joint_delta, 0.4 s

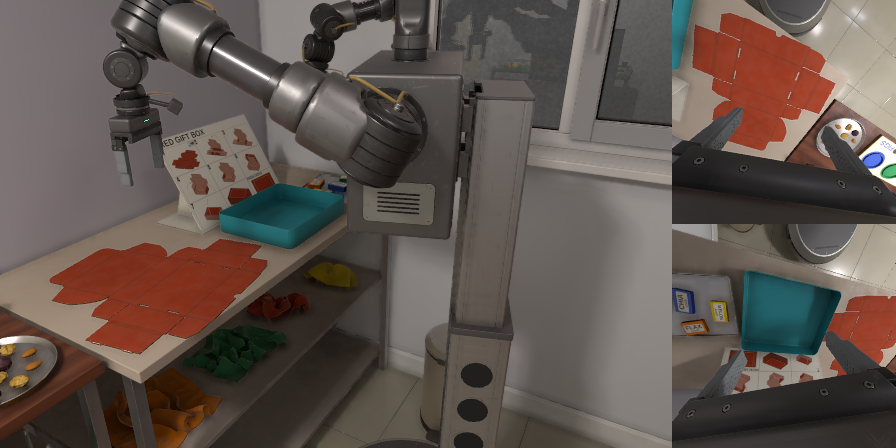R joints -4 119 1 122 -60 24 124, 382 -490 304, 13 14 -98, -13 98 12, 110. L joints 118 -1 -116 70 -75 35 159, 588 53 316, 0 0 -100, 0 100 0, 110. Torso joints 819. Base. Camera -33 982 649, 20 -89 -40, -98 -22 -1

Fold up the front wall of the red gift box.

R657379329455508472267500 L499499499499501500500500 B500500500
